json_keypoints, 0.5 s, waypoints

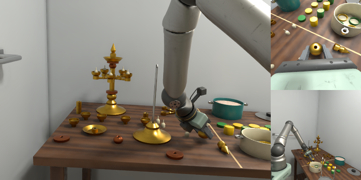R 442 -213 33, -12 -72 -68, -99 17 0, 44. Base. Camera -4 566 376, 71 -67 -23, -68 -73 5
{"arm": {"points": [457.1, -126.3, 114.7, 473.8, -218.1, 32.8, 411.1, -207.4, 32.8]}, "base": [0.0, 0.0, 0.000]}

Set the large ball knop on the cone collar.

{"arm": {"points": [504.6, -6.6, 260.5, 524.4, -96.3, 178.8, 471.0, -92.0, 178.6]}, "base": [-0.1, 0.0, 0.000]}
